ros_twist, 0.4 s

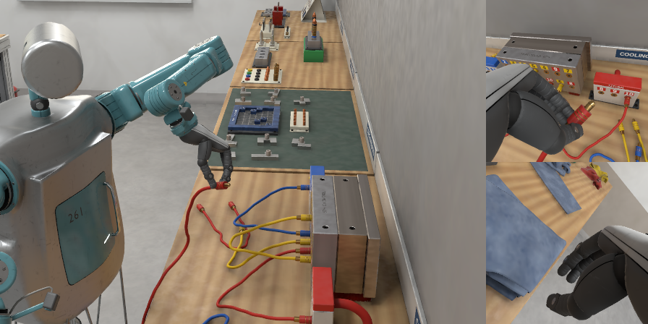R 274 -505 238, 0 0 -100, 34 -94 0, 27, tips 15 26 124, 21 68 125, 4 68 125. L 374 147 360, 25 -40 -88, -57 -80 20, 9, tips 16 -36 122, 17 -62 125, 4 -59 124. Base. Camera 859 -1085 981, -30 87 -40, 95 33 0

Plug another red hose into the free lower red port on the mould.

right_twist: {linear: {x: 0.000, y: 0.000, z: 0.000}, angular: {x: 0.00, y: 0.00, z: 0.00}}
right_gripper: {position: 0.027}
right_thumb: {thumb_x: 0.000, thumb_y: 0.000, thumb_z: 0.000}
right_index: {index_x: 0.000, index_y: 0.000, index_z: 0.000}
right_middle: {middle_x: 0.000, middle_y: 0.000, middle_z: 0.000}
left_twist: {linear: {x: 0.082, y: 0.141, z: -0.182}, angular: {x: 0.19, y: 0.32, z: 0.73}}
left_gripper: {position: 0.000}
left_thumb: {thumb_x: 0.000, thumb_y: 0.000, thumb_z: 0.000}
left_index: {index_x: 0.000, index_y: 0.000, index_z: 0.000}
left_middle: {middle_x: 0.000, middle_y: 0.000, middle_z: 0.000}
cmd_vel: {linear: {x: 0.000, y: 0.000}, angular: {z: 0.000}}
